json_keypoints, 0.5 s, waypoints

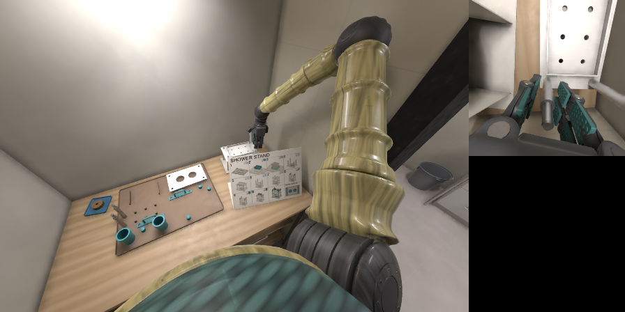R 673 -632 192, 0 0 -100, 85 -53 0, 33. Base. Head -36 43. Camera 118 -50 828, 59 -42 -68, -58 -81 0
{"arm": {"points": [673.3, -632.7, 311.8, 651.0, -618.3, 191.9, 695.7, -646.1, 191.8]}, "base": [0.0, 0.0, 0.000], "head": [-0.622, 0.754]}

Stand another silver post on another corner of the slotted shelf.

{"arm": {"points": [683.7, -605.1, 366.7, 661.4, -590.7, 246.8, 706.2, -618.5, 246.7]}, "head": [-0.620, 0.753]}
